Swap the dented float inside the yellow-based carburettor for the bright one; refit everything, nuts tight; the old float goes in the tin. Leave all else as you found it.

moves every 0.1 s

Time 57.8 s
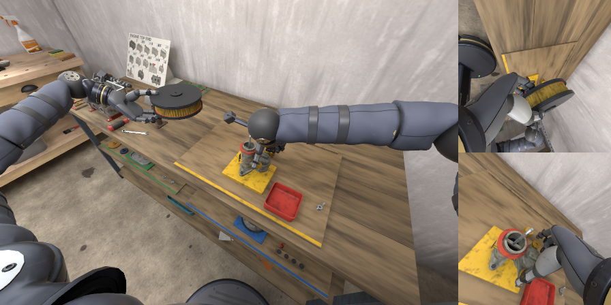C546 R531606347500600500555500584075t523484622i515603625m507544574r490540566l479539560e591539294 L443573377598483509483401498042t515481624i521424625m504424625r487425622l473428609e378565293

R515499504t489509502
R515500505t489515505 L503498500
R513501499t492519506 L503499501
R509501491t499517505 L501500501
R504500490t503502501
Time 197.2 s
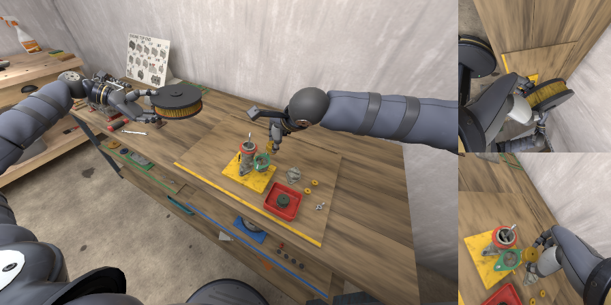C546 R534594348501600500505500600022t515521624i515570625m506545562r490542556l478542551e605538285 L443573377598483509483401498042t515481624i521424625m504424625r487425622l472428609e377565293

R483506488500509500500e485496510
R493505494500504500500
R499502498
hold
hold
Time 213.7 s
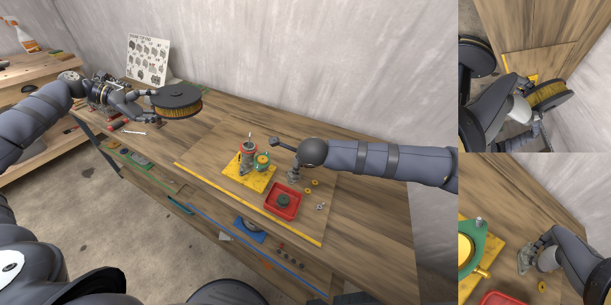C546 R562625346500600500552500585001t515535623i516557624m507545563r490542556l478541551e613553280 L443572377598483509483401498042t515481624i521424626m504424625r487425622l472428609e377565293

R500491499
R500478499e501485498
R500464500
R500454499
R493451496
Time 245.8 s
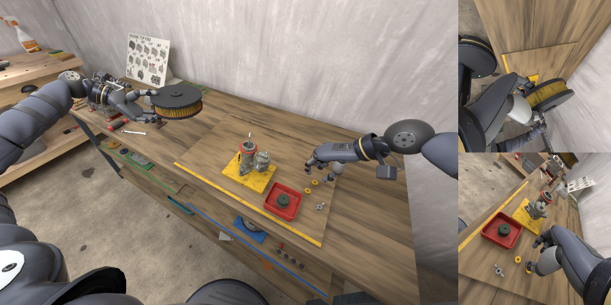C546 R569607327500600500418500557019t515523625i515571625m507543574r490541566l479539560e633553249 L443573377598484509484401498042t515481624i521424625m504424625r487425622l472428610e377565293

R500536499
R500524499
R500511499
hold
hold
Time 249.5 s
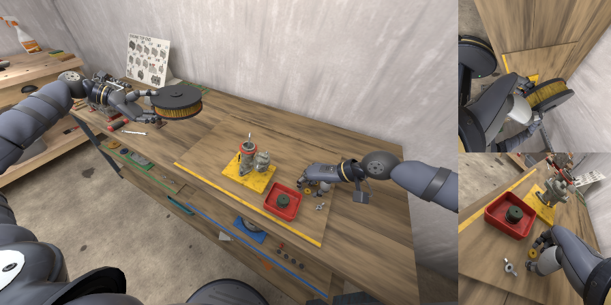C546 R569630327500600500417500556019t515523625i515571625m507543574r490541566l479539560e632560252 L443573377598484509484401498042t515481624i521424625m504424625r487425622l472428610e377565293

hold
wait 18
Rt500505500i500495500
Lm500509497
Rt500505500i500495500
Rt500505500i500495500
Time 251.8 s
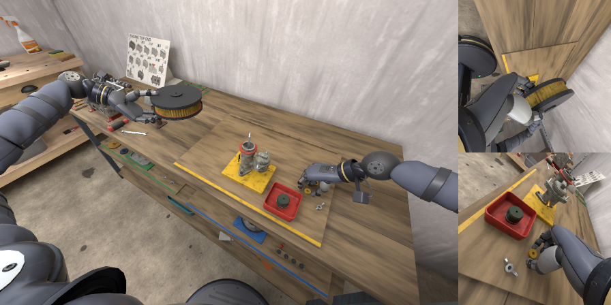C546 R569630327500600500417500556012t515528625i515566625m507543574r490541566l479539560e632560251 L443573377598484509484401498042t515481624i521424625m504424625r487425622l472428610e377565293

Rt500505500i500495500 Li500512499m500509498
Rt499504500i500495500
Rt500502499i500497499
Rt500507498i501492498m500500498r500500498l500501499
Rt501512496i502488496m500500497r500500497l501500497
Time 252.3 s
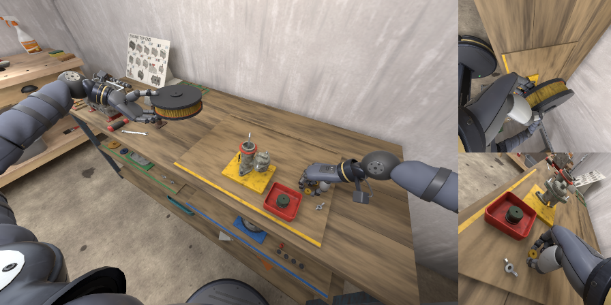C546 R569630327500600500417500556008t515530625i515563626m507543574r490541566l479539559e632560251 L443573377598484509484401498042t515481624i521424626m504424625r487425622l472428610e377565293

Rt501513496i502488496m500500497l501501497 Li500512498
Rt501514496i502487496m500500497r500500497
Rt501510498i501491498m500500497r500500497l501500497
Rt501506499i501495499m500500497l500500498
Rm500500497r500500497l500500498
Ri501494498m500500497
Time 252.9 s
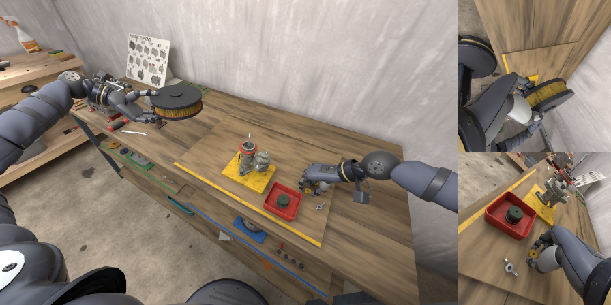C546 R569630327500600500417500556008t515530625i516563626m507544568r490540560l479540554e632560251 L443573377598484509484401498042t515481624i521424626m504424625r487425622l472428610e377565293

Rr499501498l500501499
hold
R500500500
hold
hold
hold
R500500499
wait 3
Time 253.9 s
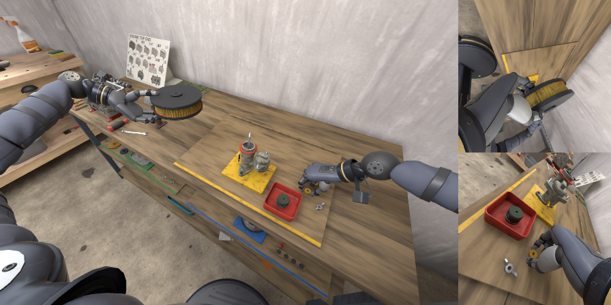C546 R569630327500600500417500556008t515530625i516563625m507544566r490541559l478541553e632560252 L443573377598484509484401498042t515481624i521424626m504424625r487425622l472428610e377565293

R500487500
R500472500 Ll500501499
R500456500
R497448499
R487448501e498477504
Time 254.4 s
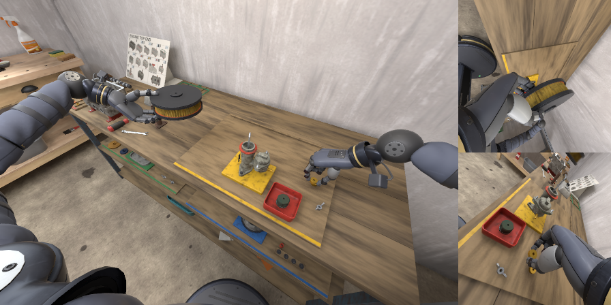C546 R568611327500600500418500557008t515530625i516563625m507544566r490541559l478541553e633555250 L443573377598484509484401498042t515481624i521424626m504424625r487425622l472428609e377565293

R474456503e493477515
R460471505
R450484506
R445490506
R445492507
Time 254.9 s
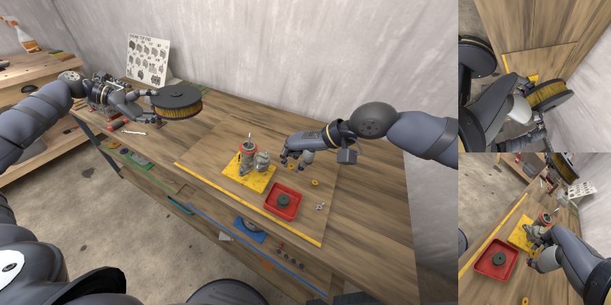C546 R544599330500600500417500556008t515530625i516563625m507544566r490541559l478541553e626547263 L443573377598484509484401498042t515481624i521424626m504424625r487425622l472428609e377565293

R447496509e471489538 Ll499501500
R451501512e469490536
R462505513t501508498r500501500
R475508512t501509498i501492498m500501499r500501499l500500499 Ll500501500
R489506507t501507498i501494498l500501499
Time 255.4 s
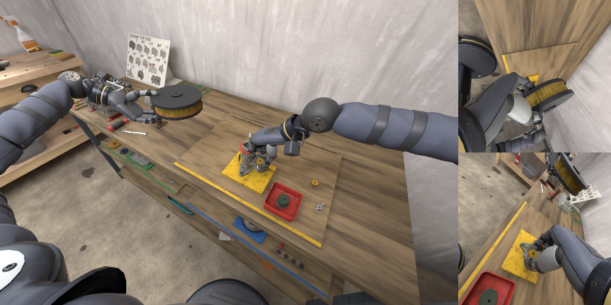C546 R525601336500600500417501556008t516531625i516563625m507544566r490542558l478541553e612544280 L443573377598484510484401498042t515481624i521424626m504424625r487425622l471428609e378565292

hold
R501499499l501500500 Ll501501500
Rm500500501r500500501
Ri500494499 Lt498479495
Li500512498
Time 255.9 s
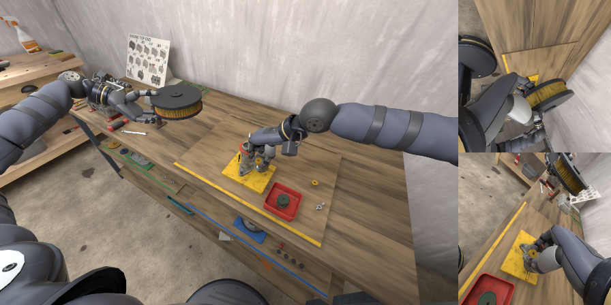C546 R524601337500600500417500556008t516531624i515563625m507545566r490542558l479541553e611544281 L443573377598484509484401498042t515481624i521424626m504424625r487425622l472428609e377565293

Ll500501500
hold
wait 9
Rt500505499i501492498 Lm501509498
hold
hold
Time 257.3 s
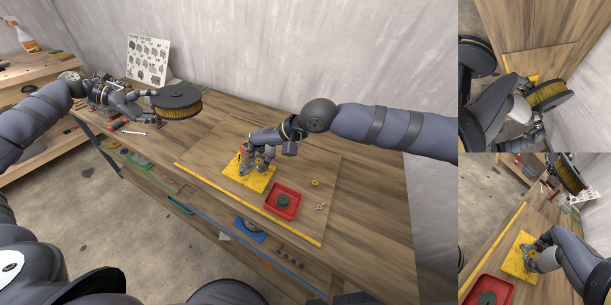C546 R524601337500600500417500556008t516530624i515563626m507545566r490542559l479541553e611544281 L443573377598484509484401498042t515481624i521424626m504424625r487425622l472428609e377565293

hold
hold
Lt499479495
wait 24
R500501499
R500504498
R500505498
R500505499 Lr501504499
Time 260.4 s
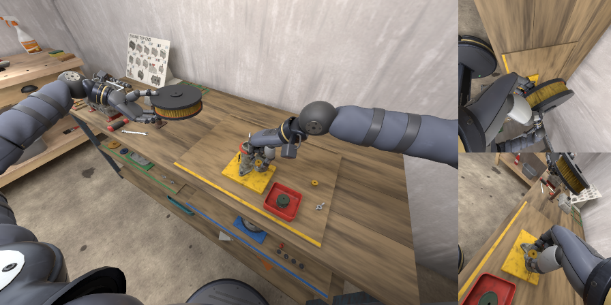C546 R524603337500600500417500556008t516530624i515563626m507545566r490542559l479541553e611545281 L443573377598484509484401498042t515481624i521424626m504424625r487425622l472428609e377565293

R500505500
R500505499
R500504499 Lr500503500
hold
hold
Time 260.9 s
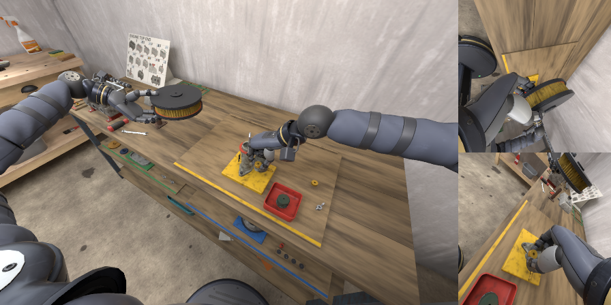C546 R524605337500600500417500556008t515530624i515563626m507545566r490542559l479541553e611546281 L443573377598484509484401498042t515481624i521424626m504424625r487425622l472428609e377565293

Lr500504499
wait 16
Ri501494499 Ll501501500
Rt500502499i500497499 Li500513498
Rt500499500i500501500
Rt500498500i500502500 Ll500501500
Rt500497500i500503500
Rt500496500i500504500
Rt500494500i500506500m500500502r500500502l500499502 Lt500479495
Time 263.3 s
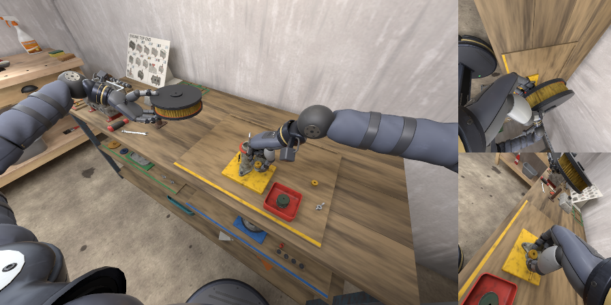C546 R524605337500600500417500556013t515527624i515566626m507545566r490542559l479541553e611546282 L443573377598484509484401498042t515481624i521424626m504424625r487425622l472428609e377565293

Rm500498504r500498503l501498503
Rm500499504r500498504l501498503
Rm499500505r500498503l501499503 Lt499479495
Rm499500504r500500502l500500502
Rm500500502r500500502l500500502
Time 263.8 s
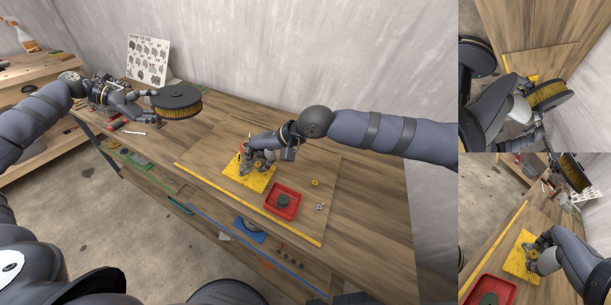C546 R524605337500600500417500556020t515523624i515571626m506543572r490540563l479539557e611546282 L443573377598484509484401498042t515481624i521424626m504424625r487425621l472428609e377565293

R501499500m500500502r500500502
R503491499r500500502l500500502
R506480499500501500500
R520480499500504500500
R539489499500507500500e522494476
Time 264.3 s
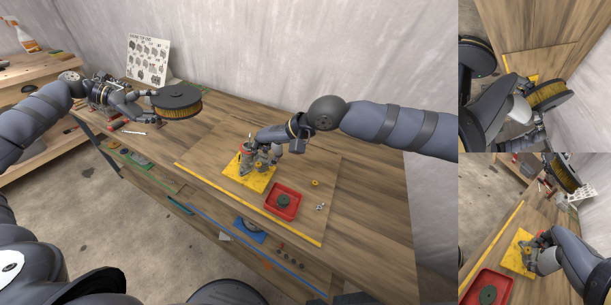C546 R530598337500600500420500560020t515522624i515571626m506543574r490540566l479539560e614544279 L443573377598484509484401498042t515481624i521424626m504424625r487425621l472428609e378565293

R552496498500508500500
R555497498500509500500
R554498498500509500500
R553498499500509500500
R553498499500509499500e519502467
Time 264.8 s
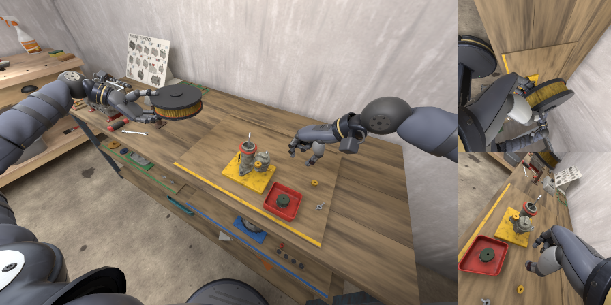C546 R555597336500600500429499571020t515522624i515571626m506543574r490540566l479539560e627546261 L443573377598484509484401498042t515481624i521424626m504424625r487425621l472428609e377565293

R554499499500509499500e515501470
R548509499500508500500e513506473
R539525499499506500500e509511481
R525539499499504500500
R511546500
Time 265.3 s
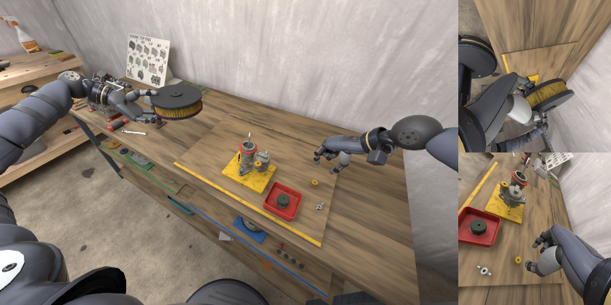C546 R578609335500600499439500579020t515522624i515571626m506543574r490540566l479539560e633550249 L443573377598484509484401498042t515481624i521424626m504424625r487425621l472428609e377565293

R502542500
R499531500
R499518499
hold
hold
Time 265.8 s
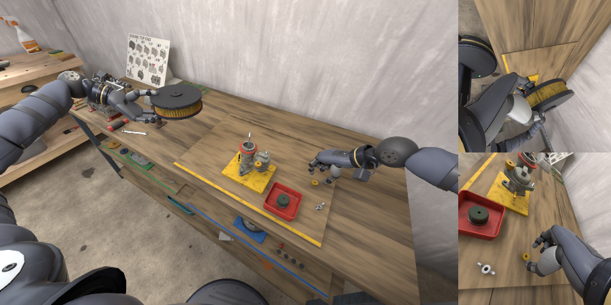C546 R578621335500600499439500579020t515522624i515571626m506543574r490540566l479539560e633555250 L443573377598484509484401498042t515481624i521424626m504424625r487425621l472428609e377565293

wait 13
Ll500501500
hold
hold
hold
hold
hold
hold
hold
hold
hold
hold
hold
R501510499
R501521499
R501523499e498504505
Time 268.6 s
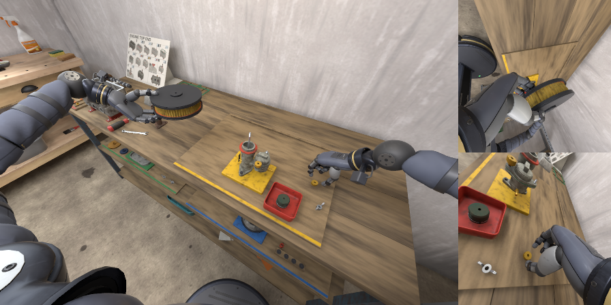C546 R578625335500600499439500579020t515522624i515571626m506543574r490540566l479539560e633557251 L443573377598484509484401498042t515481624i521424626m504424625r487425621l472428609e377565293

R500518500e498504504
R500510500e499504502 Lr501503500
Re500502500
hold
Lr500504499
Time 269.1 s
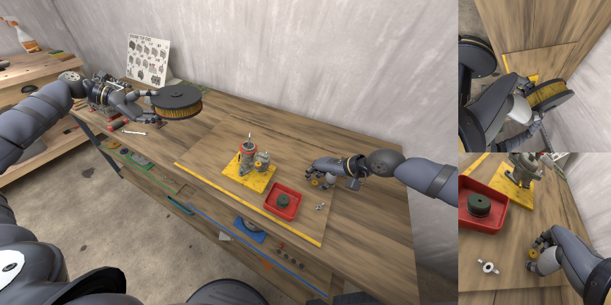C546 R578630335500600500439500579020t515522624i515571626m506543574r490540566l479539560e632558252 L443573377598484509484401498042t515481624i521424626m504424625r488425622l472428609e377565293

hold
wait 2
Li500513497r500503500
hold
hold
Lr500504499
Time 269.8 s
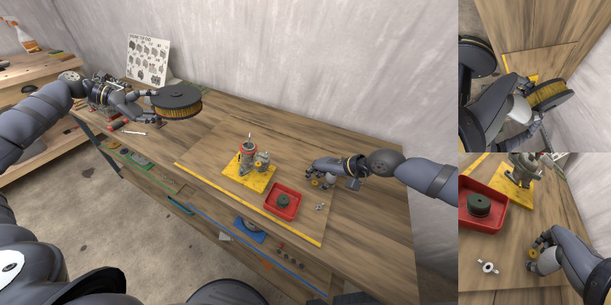C546 R578630335500600500439500579020t515522624i515571626m506543574r490540566l479539560e632558252 L443573377598484509484401498042t515481624i521424625m504424625r487425622l472428609e377565293

hold
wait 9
Rt500505500i500494500
hold
Rt500505500i500493500
Rt500504500i500493500
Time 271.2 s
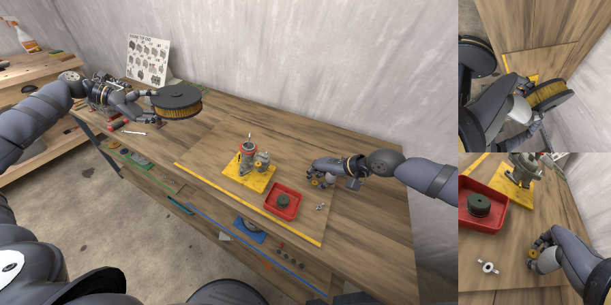C546 R578630335500600500439500579011t515528624i515565626m506543574r490540566l479539560e632558252 L443573377598484509484401498042t515481624i521424625m504424625r487425622l472428609e377565293

Rt500504500i500493500
Rt500504500i501493499
Rt500504499
Rt501509497i502491496m500500498r500501498l500501498
Rt501514496i502487495m500500497r500500497l501500497
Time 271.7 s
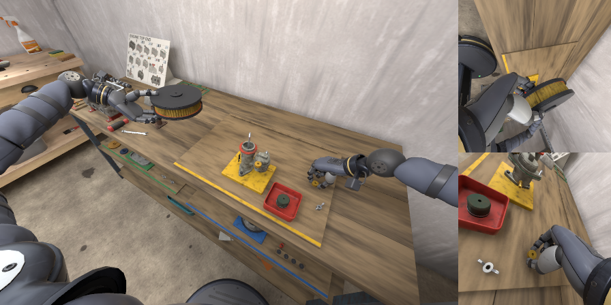C546 R578630335500600500439500579008t515529624i516560625m506544573r490540565l478539558e632558251 L443573377598484509484401498042t515481624i521424625m504424625r487425622l472428609e377565293

Rm500500497r500500497l501501497
Rt501514496m500500497r500500497l501501497
Rt502514496m500500497r500500497
Rm500500497r500500497l500500498
Rt502513496m500500497r500500497l500500498
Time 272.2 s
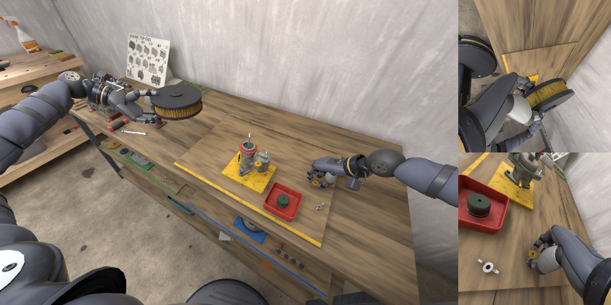C546 R578630335500600500439500579008t515529624i516560625m506544569r490540560l479540554e632558251 L443573377598484509484401498042t515481624i521424625m504424625r487425622l472428609e377565293

hold
Rm500500497r500501498l500501498
hold
Rm500500497r500501498l500501498 Li499513498
hold
R500498500 Ll501501500
R500488499m500501498r499501499 Li500513498m500509498
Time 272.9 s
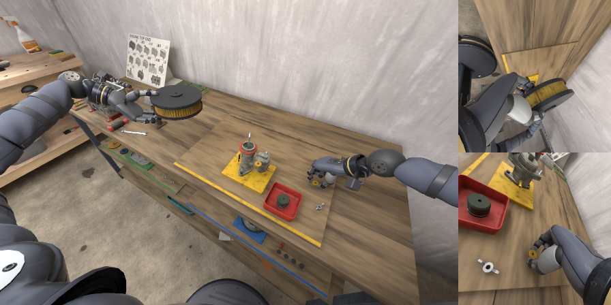C546 R578630335500600500439500579008t515529624i516560625m506544564r490541556l478541551e632558252 L443573377598484509484401498042t515481624i520424625m504424625r487425622l472428609e377565293

R500476499
R500463499
R499455500
R495452501e500481499 Ll500500501
R487455503e496480507
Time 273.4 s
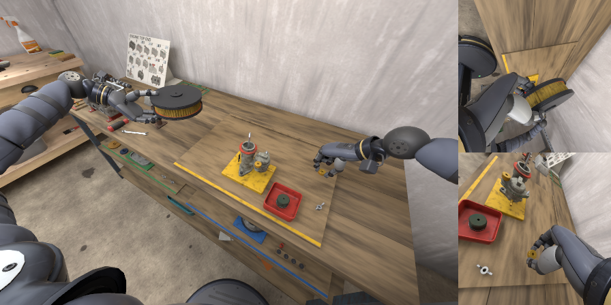C546 R578613336500600500439500579008t515529624i516560625m506545562r490542556l478541551e633552249 L443573377598484509484401498042t515481624i521424625m504424625r487425622l473428609e377565293

R474466508
R462478512 Ll499500500
R455486514
R453491515
R453493514e477488534 Ll501501499
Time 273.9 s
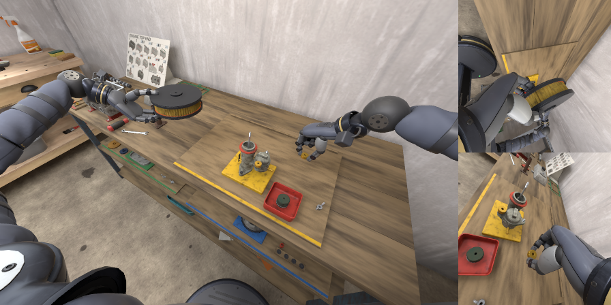C546 R558599342500600499439501579008t515529624i516560625m506545562r490542556l478541551e626545263 L443572377598484509484401498042t515481624i521424625m504424625r487425622l472428610e377565293

R454494514
R455498516 Ll501501500
R459503518501500500500 Ll500501500
R469507515t503513496r500501500 Ll499501500
R480507511
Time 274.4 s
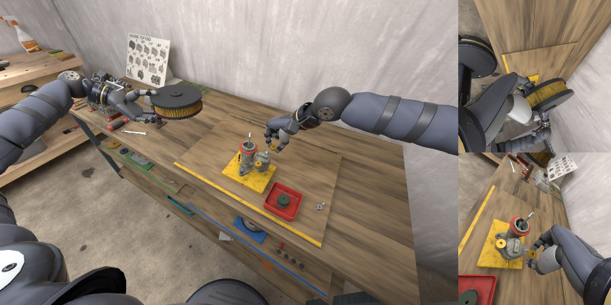C546 R536599351500600500439501579008t515529624i516560625m506545562r490542556l478541551e612543280 L443573377598484510484401498042t515481624i521424625m504424625r487425622l472428609e377565292

R491504505
hold
hold
hold
hold
hold
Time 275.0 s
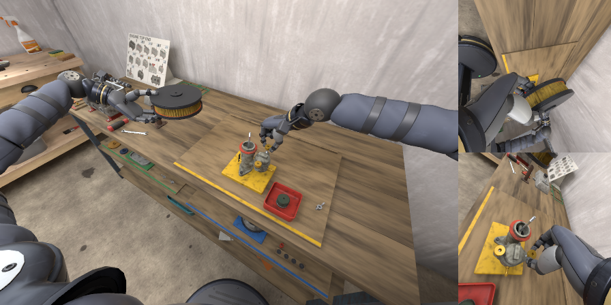C546 R534600352500600500439500579008t517529624i516560625m506545562r490543556l478541551e610543282 L443573377598484509484401498042t515481624i521424625m504424625r487425622l472428609e377565293

hold
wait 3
Rt500513497
hold
hold
hold
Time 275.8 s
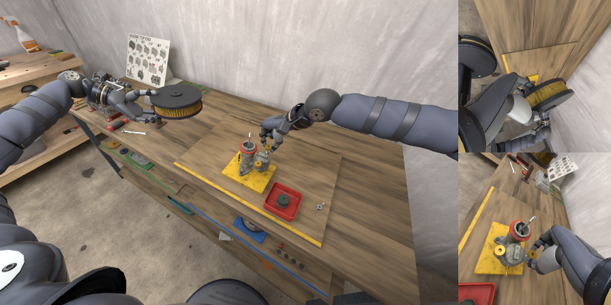C546 R534600352500600500439500579008t516529624i516560625m506545562r490543556l478541551e610543282 L443573377598484509484401498042t515481624i521424625m504424625r487425622l472428609e377565293

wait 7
Lt498479495
hold
hold
hold
hold
hold
hold
R500501500
R500503500
R500505500t502514496
R500505500
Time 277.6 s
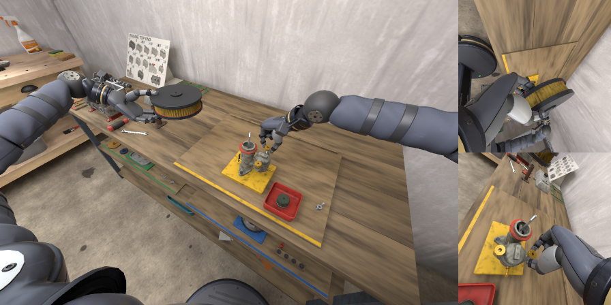C546 R534602353500600500439500579008t516529624i516560625m506545562r490543556l478541551e610544282 L443573377598484509484401498042t515481624i521424625m504424625r487425622l472428609e377565293

R500505500
R500505500e499499501 Lt499479495
R500505500
R500504499
R501503499
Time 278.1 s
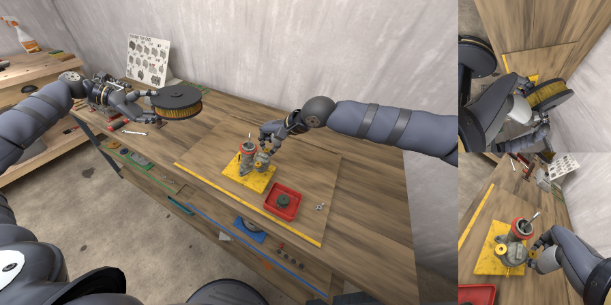C546 R534605353500600500439500579008t516529624i516560625m506545562r490543556l478541551e609545283 L443573377598484509484401498042t515481624i521424625m504424625r487425622l472428609e377565293

R501501499
hold
hold
hold
Ll499501500
hold
hold
Ll501500500
hold
hold
Ll499501500
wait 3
Lt498479495
Ll501500500
hold
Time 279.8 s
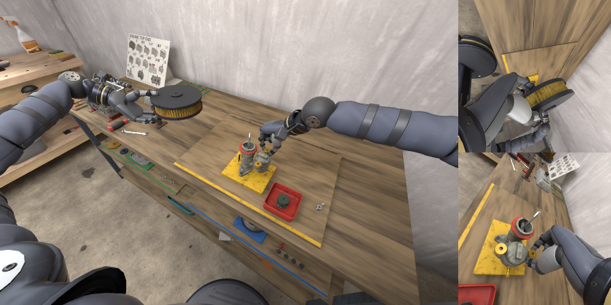C546 R534605353500600500439500579008t516530624i516561625m506545562r490543556l478541551e610545283 L443573377598484509484401498042t515481624i521424625m504424625r487425622l471428609e377565292

Ll500501500
hold
Lt499479495
Rt501507498i501493498
Rt500501500i500499500
R500499499t500499500i500501500
Rt500497500i500502500
Rt500496500i500503500
Rt500493500i500509500m500500502r500499502l500499501
Rt500486500i500516499m500499505l500499503 Ll501501500
Rt500479500i500522499m500500507r500498506
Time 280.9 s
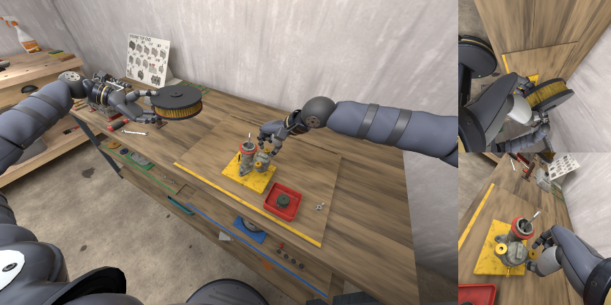C546 R534605353500600500439500579023t515521624i516572626m506545564r490542558l478540552e610545283 L443573377598484509484401498042t515481624i521424625m504424625r487425622l471428609e377565293

Rt500475500i500525500m500500506r500499504l501499505
Rt500476499i500522500m500500506 Ll500501500
Rt500485499i500515499m500499505r500500502l500500503
Rr500500502l500500502
Rr500500502
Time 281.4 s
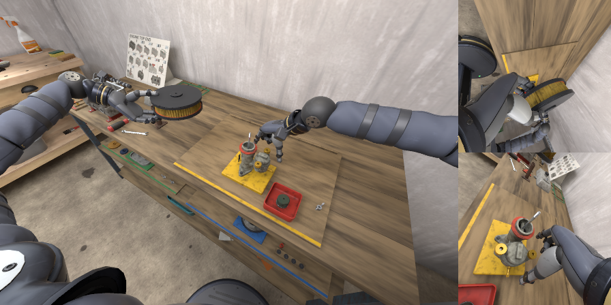C546 R534605353500600500439500579068t515490624i516603625m506543574r490541563l478540558e610545283 L443573377598484509484401498042t515481624i521424625m504424625r487425622l472428609e377565293

Rr500500502l501500501
Rr500500502l501500501
hold
R501495499r500500501
R501484497500502500500
R502480495500508500500
R503486493500518500500 Ll500501500
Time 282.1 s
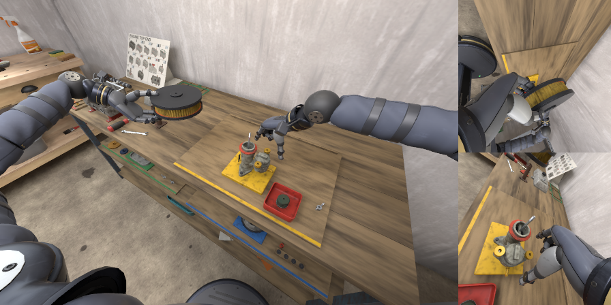C546 R534600352500600500443500582068t515490624i515603625m506543574r490541566l479539559e610542282 L443573377598484509484401498042t515481624i521424625m504424625r487425622l472428609e377565292

R505493492500526500500
R505496491500530500500e496484499
R505497490500530500500
R505497490500530500500
R504498491500530500500
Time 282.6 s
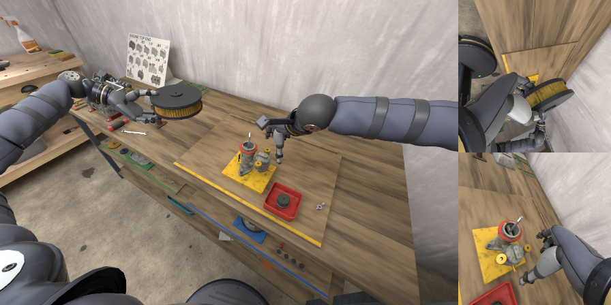C546 R537597347500600500491500600068t515490624i516603625m506543574r490541566l479539559e608535282 L443573377598484509484401498042t515481624i521424625m504424625r487425622l471428609e377565293

R501499491500531500500
R498501492500530500500e478491514
R495502493500529500500
R494503495499526499500
R495503496499521500500
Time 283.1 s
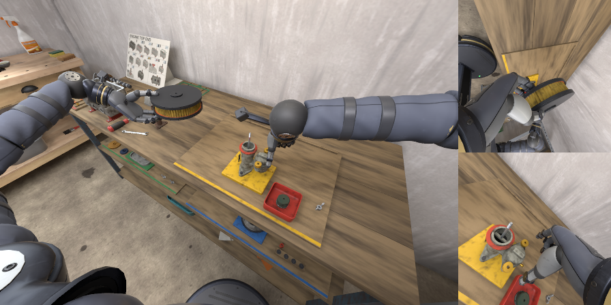C546 R535598344500600500543500590068t515490624i516603625m506543574r490541566l479539559e597533289 L443573377598484509484401498042t515481624i521424625m504424625r487425622l471428609e377565293

R497502498500513500500
R499501499500506500500
R500500499
hold
hold
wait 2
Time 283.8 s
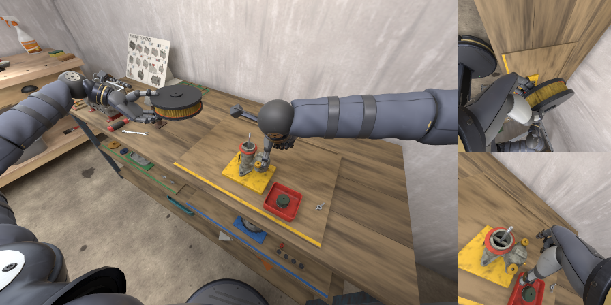C546 R535599343500600500554500584068t515490624i516603625m506543574r490541566l479539559e594533291 L443573377598484509484401498042t515481624i521424625m504424625r487425622l471428609e377565293

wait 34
Li501513498
hold
hold
hold
hold
Lt500479495
hold
hold
Li499513498
hold
hold
hold
Lt499479495i500513498
R500502499
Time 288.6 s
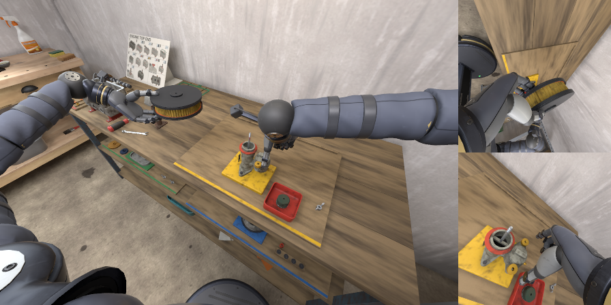C546 R535599343500600500554500584068t515490624i516603625m506543574r490541566l479539559e594533291 L443573377598484509484401498042t515481624i521424625m504424625r487425621l472428609e377565293

R500509499
R500515499
R501517500
R499513501e496504503
R494507505
